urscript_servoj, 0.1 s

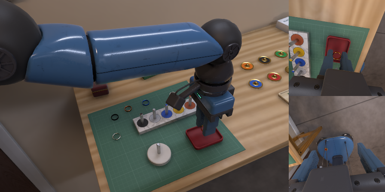R joints -16 14 99 0 -113 16, 495 -95 184, 0 0 -100, 0 -100 0, 94. L joints 6 30 50 0 -80 -2, 596 274 45, 0 0 -100, 8 -100 0, 20. Torso joints 845. Base. Camera 409 -35 489, 12 71 -69, 96 -26 -9
servoj([-0.2837, 0.2501, 1.7299, -0.0001, -1.9802, 0.2837]) # right
rq_move(0) # right
servoj([0.1125, 0.5237, 0.8668, 0.0006, -1.3910, -0.0329]) # left
rq_move(201) # left
set_torso([0.845])
set_base([0.000, 0.000, 0.0000])

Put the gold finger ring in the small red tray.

servoj([-0.2836, 0.2511, 1.7282, 0.0000, -1.9799, 0.2836]) # right
servoj([0.1126, 0.5304, 0.8431, 0.0007, -1.3747, -0.0329]) # left
rq_move(217) # left
set_base([0.000, 0.000, -0.0002])
